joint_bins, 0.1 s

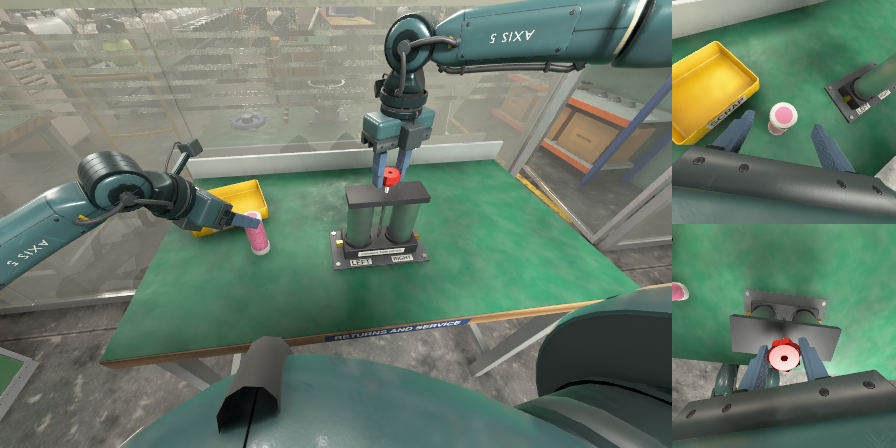R joints -54 138 59 99 -65 82 -145, 465 -214 208, 0 0 -100, 23 -97 0, 41. L joints 64 44 -62 111 -113 65 13, 513 87 134, 43 -49 -76, -75 -67 1, 80. Torso joints 320. Base. Head -14 45. Camera 108 -20 470, 69 -17 -70, -24 -97 0

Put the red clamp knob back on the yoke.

127 128 128 128 127 127 128 66 128 128 128 128 128 128 128 185 128 128 128 128 128 128
